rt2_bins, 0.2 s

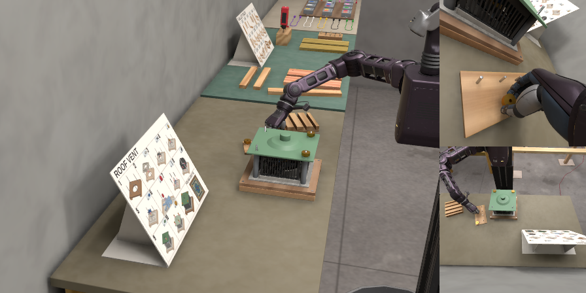R 540 -192 29, 0 0 -100, 51 86 0, 20, tips 13 21 106, 17 54 106, 4 53 106, -8 34 56, -18 33 50. Base. Camera 264 1825 951, 22 -88 -43, -97 -25 2

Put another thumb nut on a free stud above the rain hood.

0 129 131 151 128 128 130 238 128 128 128 128 128 128 128 128 128 128 128 128 128 128 128 128 128 128
